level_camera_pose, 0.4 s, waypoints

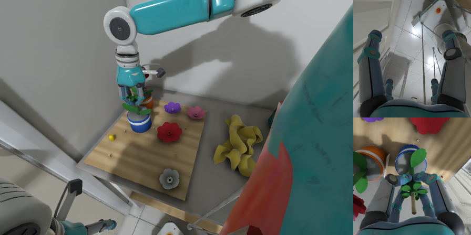R -141 288 354, -8 100 -5, -67 -9 -73, 8, tips 0 -10 123, 11 0 122, 0 12 123, -11 0 122. L -183 354 -26, -10 98 -16, 60 18 77, 126, tips 0 73 123, 73 0 123, 0 -73 123, -73 0 123. Base. Head -48 46. Camera 427, 0 72 69, 100 0 0
R465572338492600495433491427008t500500500i500500500m500500500r500500500 L454588243490598484560518577126t500500500i500500500m500500500r500500500 B500500500 E500500

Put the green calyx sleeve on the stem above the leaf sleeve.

R465573339492600495433491427014t500497500i503500500m500503500r497500500
